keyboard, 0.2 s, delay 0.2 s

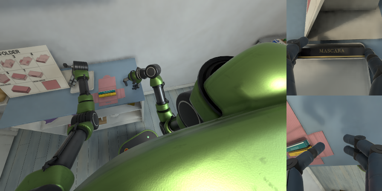R -92 613 396, -37 93 5, 92 37 -12, 33, tips 0 -26 145, 12 24 147, -12 24 147. L -549 640 487, -69 72 -11, -11 6 99, 108, tips 0 64 147, 12 -54 149, -12 -70 146. Base. Camera 673, 0 89 46, 100 0 0

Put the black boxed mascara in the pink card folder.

R> x1 L> d25 r13 s14 e8 x16
